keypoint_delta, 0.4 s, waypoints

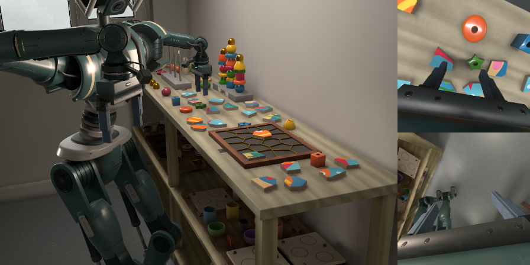R -183 338 999, 0 100 0, -44 0 -90, 110. L -2 509 1996, 0 100 0, -41 0 91, 67. Base. Camera 597, -1 33 94, 100 3 0

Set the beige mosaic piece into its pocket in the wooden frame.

R500499500500500500500499500 L474512598498498501500500502 B500500500
